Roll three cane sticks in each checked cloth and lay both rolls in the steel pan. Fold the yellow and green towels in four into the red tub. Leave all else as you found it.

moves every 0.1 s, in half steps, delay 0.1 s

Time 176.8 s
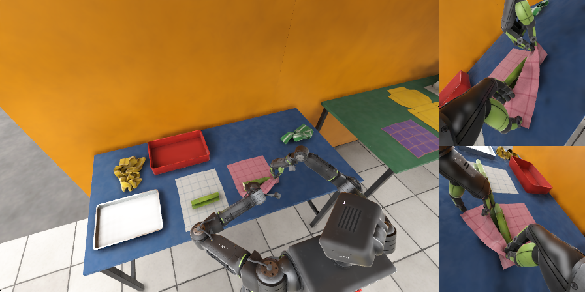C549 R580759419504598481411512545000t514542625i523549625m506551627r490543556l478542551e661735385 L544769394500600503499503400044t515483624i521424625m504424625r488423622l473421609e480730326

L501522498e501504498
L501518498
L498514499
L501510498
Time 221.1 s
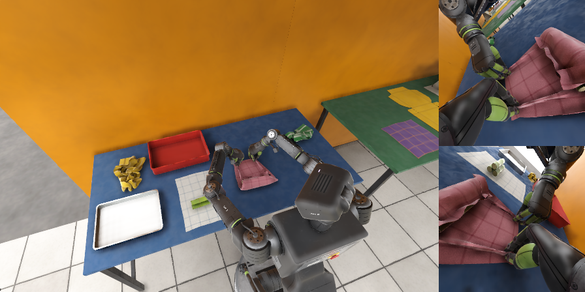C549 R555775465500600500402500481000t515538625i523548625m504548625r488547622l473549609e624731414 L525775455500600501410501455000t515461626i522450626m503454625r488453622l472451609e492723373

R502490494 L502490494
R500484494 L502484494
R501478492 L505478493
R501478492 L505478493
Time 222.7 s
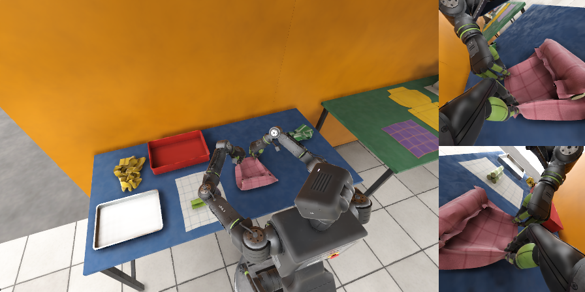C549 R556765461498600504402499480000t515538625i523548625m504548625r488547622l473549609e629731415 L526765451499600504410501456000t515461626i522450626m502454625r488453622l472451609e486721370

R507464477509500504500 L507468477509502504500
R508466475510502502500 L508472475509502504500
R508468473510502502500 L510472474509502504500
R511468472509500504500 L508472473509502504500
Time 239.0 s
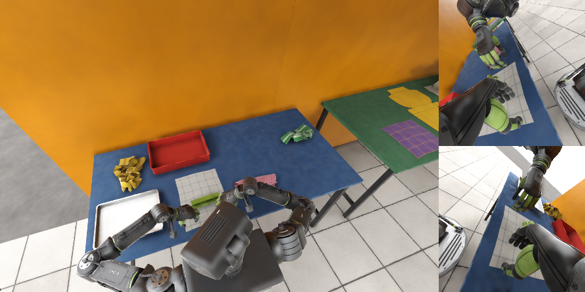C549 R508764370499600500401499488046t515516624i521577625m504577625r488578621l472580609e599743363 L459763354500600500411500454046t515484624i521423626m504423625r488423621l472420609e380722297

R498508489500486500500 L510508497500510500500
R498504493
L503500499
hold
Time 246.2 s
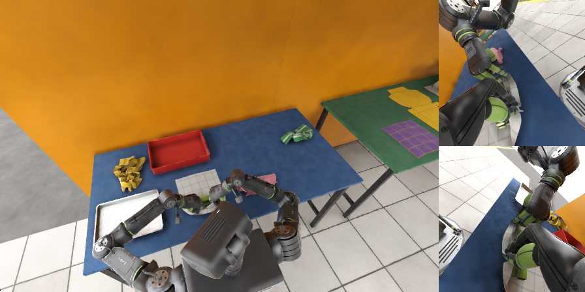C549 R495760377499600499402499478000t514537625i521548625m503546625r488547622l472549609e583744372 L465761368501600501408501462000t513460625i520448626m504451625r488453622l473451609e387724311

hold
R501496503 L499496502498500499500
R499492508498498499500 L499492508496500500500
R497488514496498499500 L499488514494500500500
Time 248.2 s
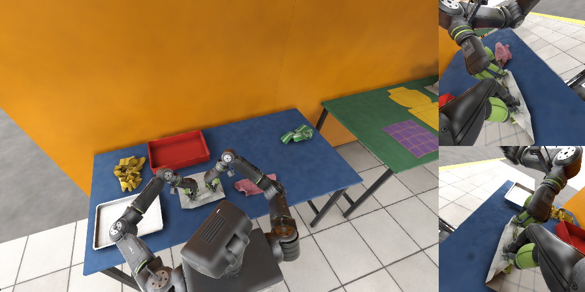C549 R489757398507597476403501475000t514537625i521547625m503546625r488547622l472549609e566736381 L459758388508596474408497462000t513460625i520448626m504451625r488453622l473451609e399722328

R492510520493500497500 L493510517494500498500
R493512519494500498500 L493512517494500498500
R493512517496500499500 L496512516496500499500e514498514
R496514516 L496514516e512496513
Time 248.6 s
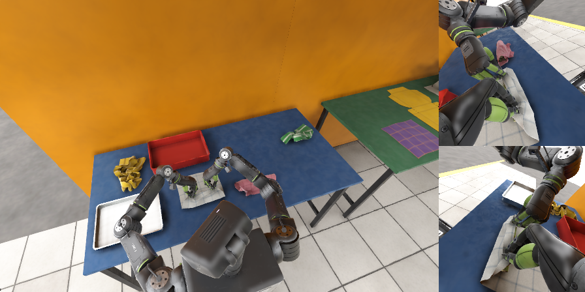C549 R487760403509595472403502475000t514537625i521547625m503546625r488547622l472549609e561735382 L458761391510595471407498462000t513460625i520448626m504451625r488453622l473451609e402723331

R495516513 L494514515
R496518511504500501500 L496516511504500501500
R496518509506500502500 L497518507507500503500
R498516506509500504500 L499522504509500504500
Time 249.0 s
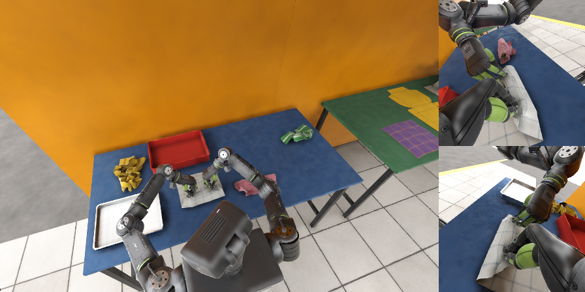C549 R486764405509596473403502475000t514537625i521547625m503546625r488547622l472549609e560735381 L457763394509596472407498462000t513460625i520448626m504451625r488453622l473451609e403723332

R499514504511500504500 L500520500511500504500
R502512501510500502500 L501518496509500504500
R501508496508500501500 L500512496507500503500
L500510496
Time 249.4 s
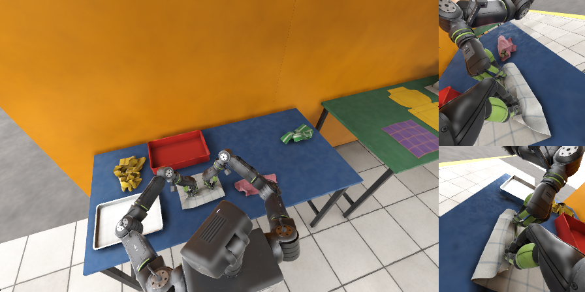C549 R486767406507598480403502475000t514538625i521547625m503546625r488547622l472549609e562737380 L457767395507598479408498462000t513460625i520448626m504451625r488453622l473451609e402725331

R501500498
hold
hold
hold
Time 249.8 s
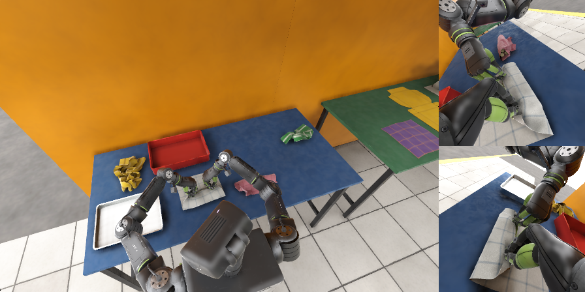C549 R486767407507598481403502475000t514538625i521547625m503546625r488547622l472549609e562737380 L457767395506598480408498462000t513460625i520448626m504451625r488453622l473451609e402725330

R503498499t504528488i498487494m502495497r500502500l500502500 L499502497t505473488i500516494m501506497r499498500l499498500
R506498500t503511495i500505501m501508500r499508501l498510501 L495502496t503491495i501501498m500493500r499492501l497490501
R507498503t501488499i500523502m500522501r499525501l498521501 L493502495t501514499i500483500m500481501r499476501l498478501
R506498502t501478500i500528500m500531502r500528500l501528500 L493502495t499524500i498475500m499471502r500473500l500476500
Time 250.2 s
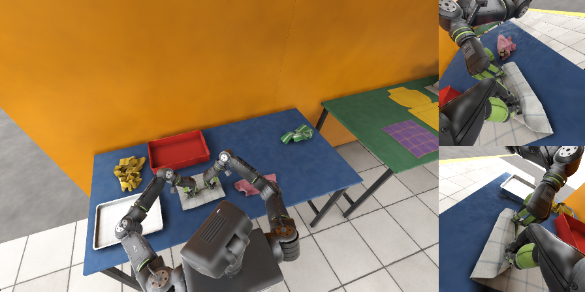C549 R487767407507598481403502475000t515540623i521554626m504554625r487556623l470558610e562737380 L456768395506598480408498462000t515459623i523446626m504446624r487444623l470442610e401725330

R506498500t501473501i500525499m501524500l502521499 L495500496t500529501i498479499m500474501
R508498501t500485500i500513498l502510499 L495500496t500516501i499486500m500481500r501489499l501491499
R507500503t500495500i500504500m500503499l501504499 L494502498t500505500m500485499l501493499
R507500503r500501500 L494502498i500498500
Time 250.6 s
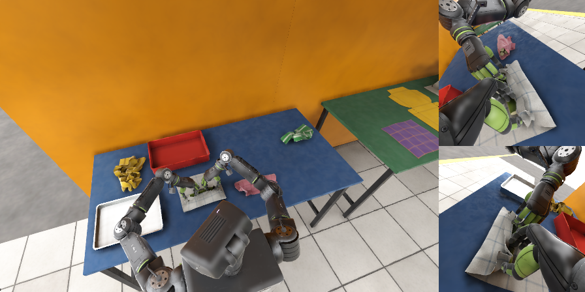C549 R488767407507598481403502475046t515516624i521578625m504577625r487577622l472578610e563737380 L455768395506598480408498462046t515485624i521424625m504424624r487423622l471425610e401725329

R508498501r500501500 L494500498m500492500
R506498500 L495500496m500496501
R506498500 L495500496m500499501
R506500502 L494502498m500501502
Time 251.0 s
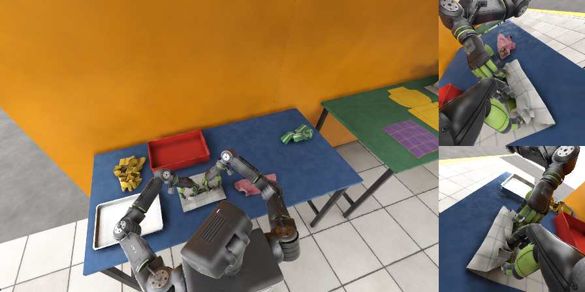C549 R489768408507598481403502475046t515516625i521578626m504578626r487578622l473580609e564737380 L453768395507598480408499462049t515484624i521423625m504416624r487422622l472420609e400725329

Lm500503502
L497502497m500505502
Lm499506501
Lm499507500
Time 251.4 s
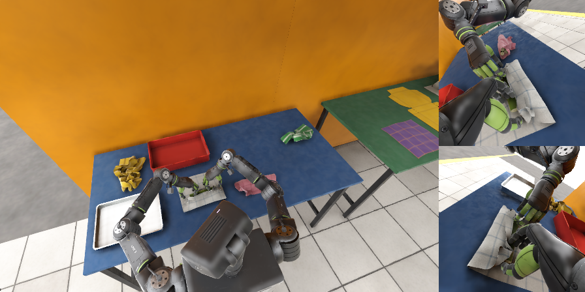C549 R490768409507598481403502475046t515516625i521578626m504578626r487578622l473580609e564737380 L453767395507598481408499462049t515484624i521423625m505417626r487422622l472420609e400725329

Lm499506500
Lm500506500
R502496501502500501500 L496504499499500502500
R502496505506500502500 L495504502503500503500
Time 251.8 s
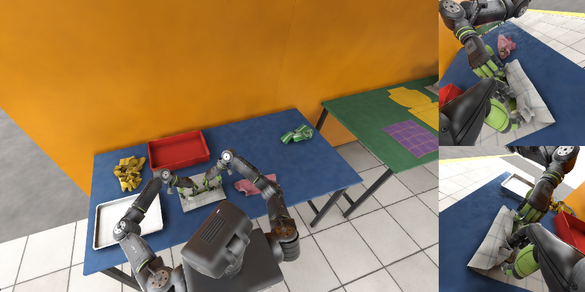C549 R490768409506598481403502475046t515516625i521578626m504578626r487578622l473580609e564737380 L452767395507598481407499462045t515484624i521423625m504424625r487422622l472420609e400725329

R502498511509500504500 L491502507509500505500
R500498517515500506500 L486502514514500508500
R499496523517502507500 L483500521516500508500
R500494528513504505500 L484498526515498506500m499500500
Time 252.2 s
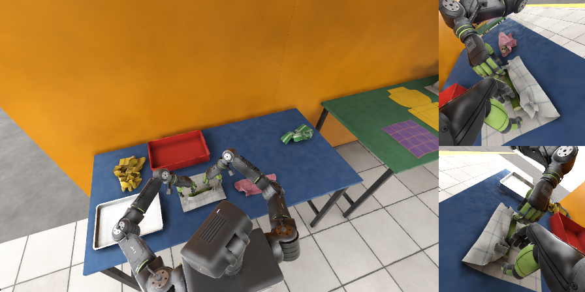C549 R490768413503600491403500475046t515516625i521578626m504578626r487578622l473580609e565737380 L450768399502599490408498462045t515484624i521423625m504425626r487422622l472420609e399725328

R498492532509504504500 L484492530511496504500m500499500
R497486531507504503500 L483486532507496503500m500498500
R495482530506504502500 L485482533506498502500
R495480530506504502500 L488482532506498502500
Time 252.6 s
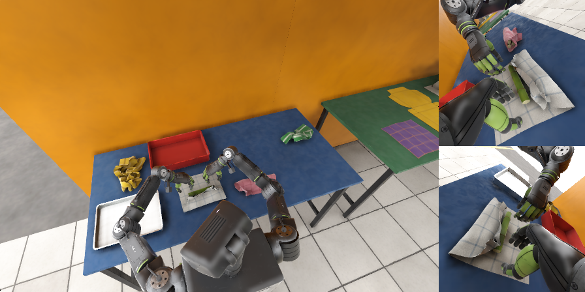C549 R489765421500600496402500478046t515516625i521578626m504578626r487578622l473580609e564735381 L446766406500600496408499460046t515484624i521423625m504423626r487422622l472420609e401723330

R494484532506504502500 L485486533506496502500
R491490533506504502500 L484490535
R491496533 L484494535504498501500
R491498533 L486498535
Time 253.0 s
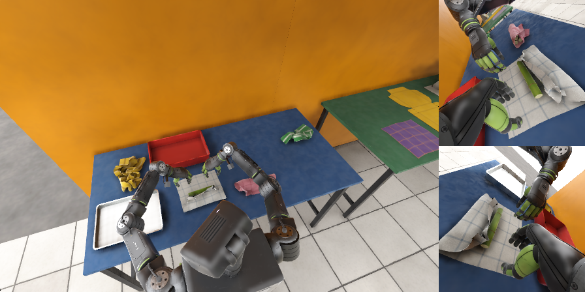C549 R487763427499600499402499481046t515516625i521578626m504578626r487578622l473580609e561732383 L443764413500600498409499458046t515484624i521423625m504423626r487422622l472420609e404721334

R490502532 L485502537
R490506532 L485504537
R490508531 L487506534
R491508524 L489506528
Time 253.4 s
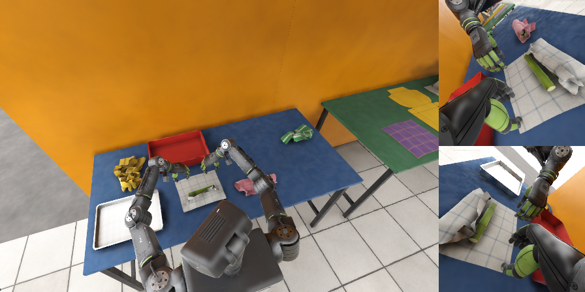C549 R485765435499600499402499481046t515516625i521578626m504578626r487578622l473580609e553728384 L439766421500600499409499458046t515484624i521423625m504423626r487422622l472420609e411719340

R493506519 L492504520
R496506511 L495504513
R498502506 L497502507
hold
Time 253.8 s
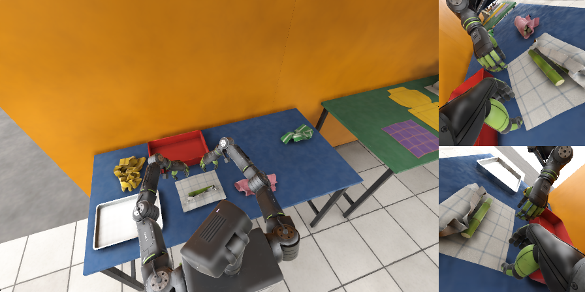C549 R483766440499600499402499481046t515516625i521578626m504578626r487578622l473580609e547724385 L438767426500600499409500458046t515484624i521423625m504423626r487422622l472420609e419717345

R501498498
hold
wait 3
L502498494
hold
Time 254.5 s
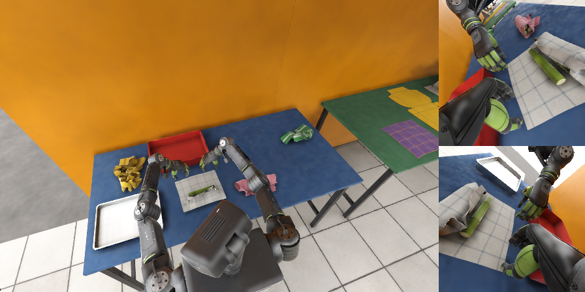C549 R483767440499600500402499481046t515516625i521578626m504578626r487578622l473580609e546723385 L438767427500600499409499458046t515484624i521423625m504423626r487422622l472420609e420716346

hold
hold
R502490494500504500500t500490500i500510500m500510500r500510500l500510500 L500482489500492500500t500511500i500489500m500489500r500489500l500490500
R505482493500508500500t500478500i500522500m500521500r500520500l500516498 L500466483500484500500t500522500i500477500m500479500r500480500l501483497e452496475
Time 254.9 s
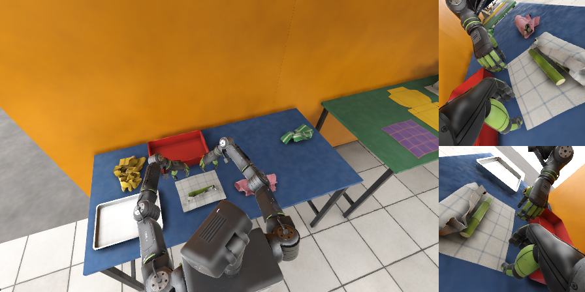C549 R483767440499600500402499481046t515516625i521578626m504578626r487578622l473580609e546723385 L438767426500600499409499458046t515484624i521423625m504423626r487422622l472420609e420716345

R506472490501510498500t500473498i500526498m500524500r500526500l500520494 L499450476503476499500t500526499i500473499m500473500r500474500l501480494
R509468488501512498500t500480498m500520499r500520499 L499444474503470499500t500519498m500480499r500480499
R511466489500514500500r500511499l500508496 L499458476500466500500l500492496
R512468492500514500500l499506497 L502474479500466500500l499496498
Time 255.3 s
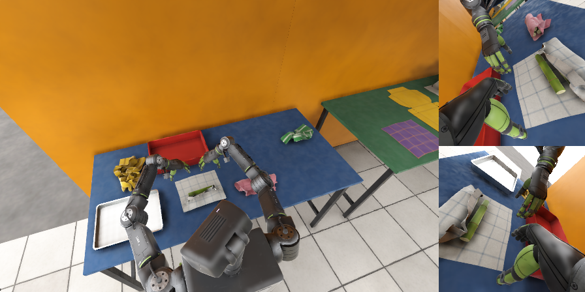C549 R485761438500600500401500489096t515489623i521604624m503604625r487605622l473598606e553725385 L437757422499600500420500440096t515510624i521395624m504395625r487395622l473399604e404715336

R514474492500514500500i500501500l499506497 L504484484498466499500m500499500r500499500
R514478491500514500500 L503490486498466499500
R520480486500514500500e535504499 L503492486498464499500l500499500
R525478484500514500500e539502498 L501492486498464499500
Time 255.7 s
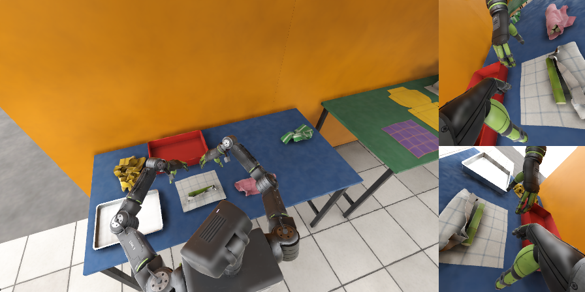C549 R487756437500600500400500499096t515488623i521606624m503606625r487607621l472604602e557726385 L437754419499600499435499424096t515512623i521394624m504393625r487393621l472396603e399715332

R530480484500514500500 L502490488498466499500
R532484484500512500500 L502492488497466501500
R533486487500512500500 L502494488497466501500
R535486488500510500500 L502494490497466501500
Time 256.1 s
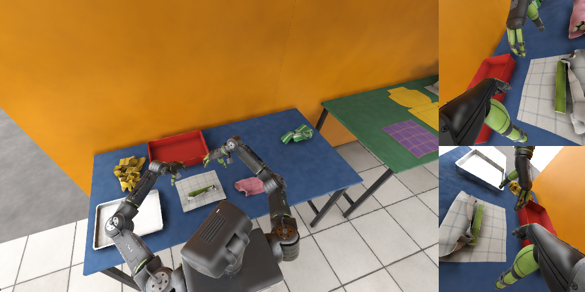C549 R494752433500600500401500510096t515488623i521606624m503606625r487607621l472605602e569728384 L438753416499600497461497408096t515512623i521394624m504393625r487393621l472397603e396713328

R536488486500510500500 L502494490496466499500e496486499
R536490486500510500500 L502494490496466499500
R535492488500510500500 L501494492497464501500
R537492489498508499500 L501496492497464501500
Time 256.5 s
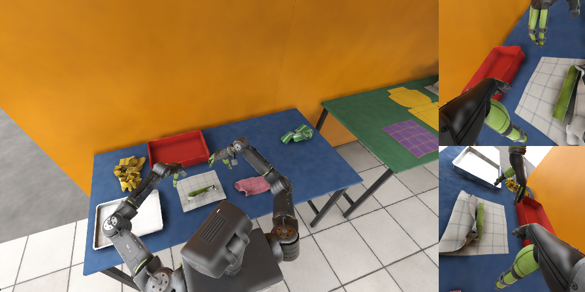C549 R500750431500600501401500517096t515488623i521606624m503606625r487607621l472605602e575729382 L438752415501600495482495402096t515512623i521394624m504393625r487393621l472397603e395711328

R537494489498508499500 L502496494497466501500
R535494488500508500500 L501496496497468501500
R532496489500506500500 L501496496497470501500
R527496491500506500500 L500498496497474501500
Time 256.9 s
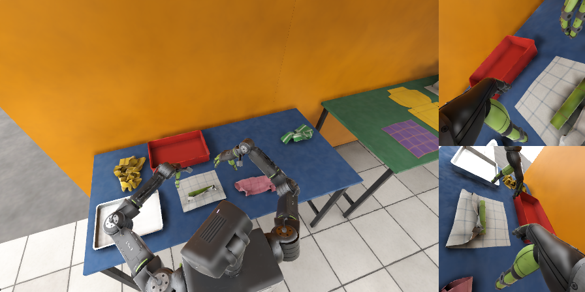C549 R508750429500600500403500524096t515488623i521606624m503606625r487607621l472605602e583730379 L438752414501600493509493401096t515512623i521394624m504393625r487393621l472397603e396710330

R520498493500504500500 L500498496498482499500
R513498494500502500500 L499498497500488500500
R506498496500502500500
L501498498500498500500
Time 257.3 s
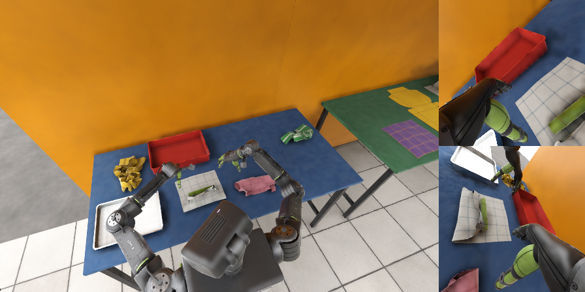C549 R513749428500600500404500527096t515488623i521606624m503606625r487607621l472605602e587730377 L438752413502600492524492403096t515512623i521394624m504393625r487393621l472397603e398709331

hold
hold
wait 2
L498498499
hold
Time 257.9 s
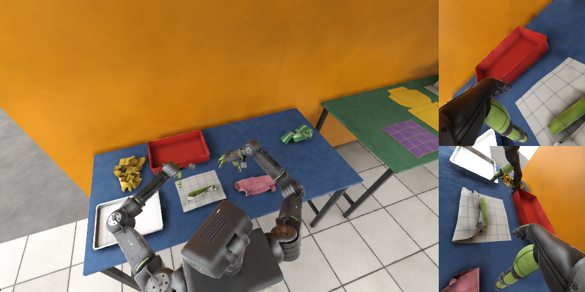C549 R513749428500600500404500527096t515488623i521606624m503606625r487607621l472605602e587730377 L438752414502600492525491403096t515512623i521394624m504393625r487393621l472397603e398709332

hold
hold
B498497500
B491489500
B482478499
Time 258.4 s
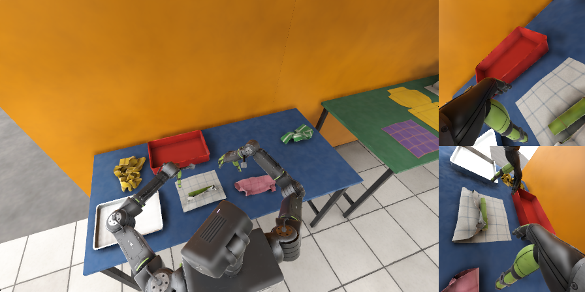C549 R513749428500600500404500527096t515488623i521606624m503606625r487607621l472605602e588730377 L438752414502600492525491403096t515512623i521394624m504393625r487393621l472397603e399709331

B473467498
B467460498
B464457498
B466459498
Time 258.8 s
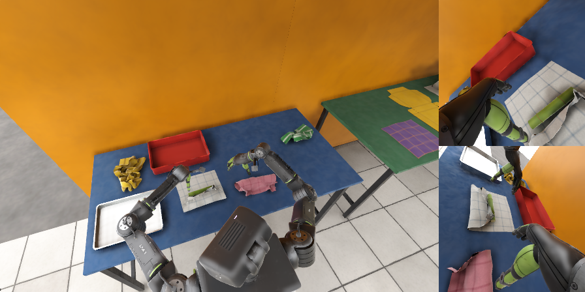C549 R530749421500600500404500528096t515488623i521606624m503606625r487607621l472605602e604730371 L454752408502600492524492403096t515512623i521394624m504393625r487393621l472397603e414709326

B472465498
B480475499
B490487499
R491498501
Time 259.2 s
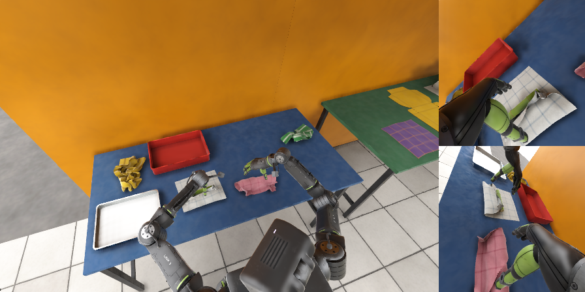C549 R550749414500600500404500528096t515488623i521606624m503606625r487607621l472605602e622730364 L475751401502600492524492403096t515512623i521394624m504393625r487393621l472397603e433709319

hold
hold
hold
hold
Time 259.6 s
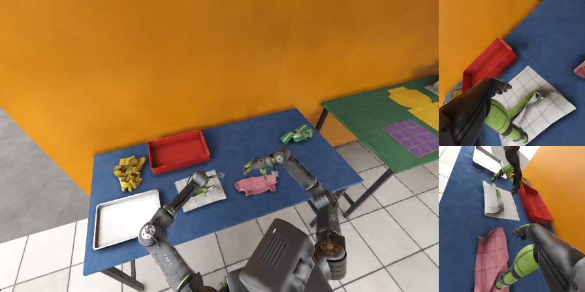C549 R549750414500600500404500528096t515488623i521606624m503606625r487607621l472605602e623730363 L474752401503600491524491403096t515512623i521394624m504393625r487393621l472397603e434709319

hold
hold
hold
hold
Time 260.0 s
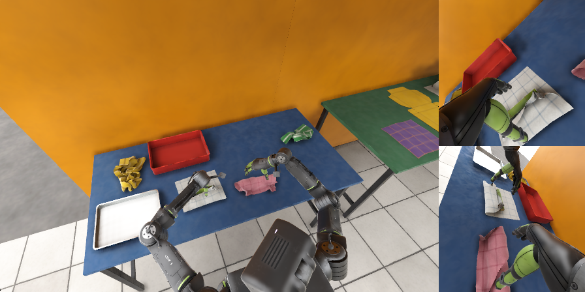C549 R550749414500600500404500528096t515488623i521606624m503606625r487607621l472605602e624730363 L475752401502600492524492403096t515512623i521394624m504393625r487393621l472397603e434709319

hold
hold
hold
hold
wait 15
